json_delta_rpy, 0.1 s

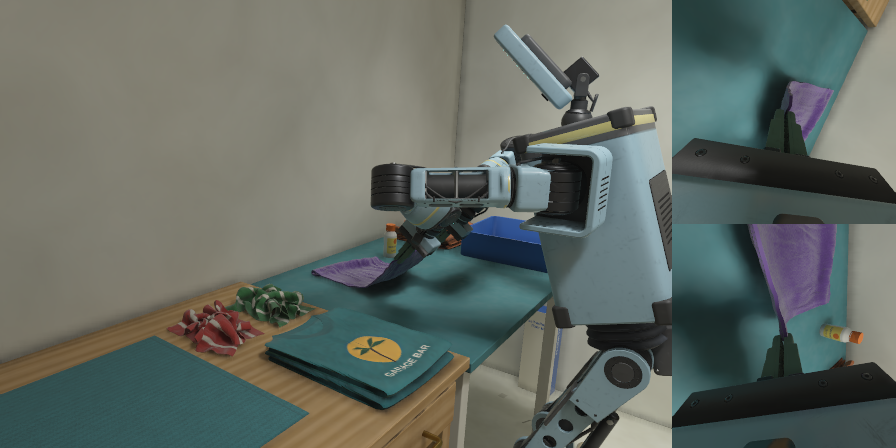R 485 -101 929, 61 -1 -79, 79 0 61, 3. L 481 122 929, 62 1 -79, 79 1 62, 3. Base. Camera -267 1374 1381, 60 -76 -24, -78 -62 2

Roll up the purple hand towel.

{"right": {"position": {"x": -11.0, "y": 0.8, "z": -10.7}, "rotation": {"roll": 0.1, "pitch": 2.5, "yaw": -0.1}, "grip": 0.01}, "left": {"position": {"x": -11.3, "y": 0.6, "z": -10.8}, "rotation": {"roll": 0.0, "pitch": 2.0, "yaw": -0.1}}}
